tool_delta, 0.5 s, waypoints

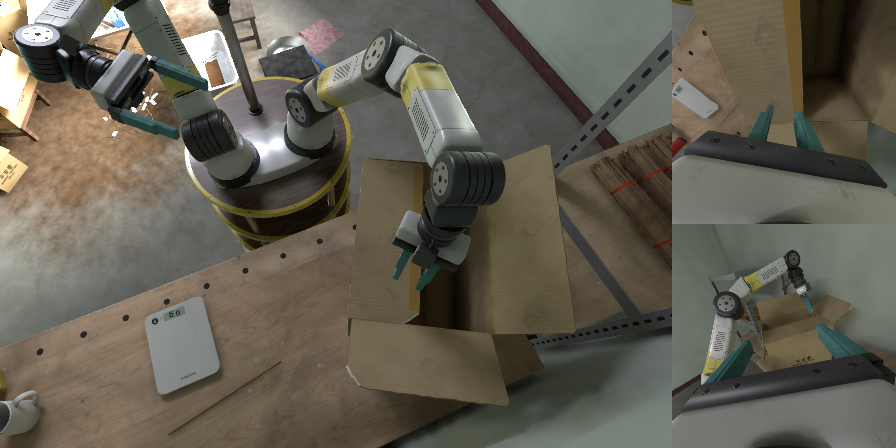R -291 516 464, 93 22 -29, -29 -3 -96, 110. L 120 677 183, -16 95 -26, 89 3 -45, 36. Camera 1924, -3 92 40, 100 3 0

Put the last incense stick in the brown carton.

R500500499500500500500 L377375578508496519500
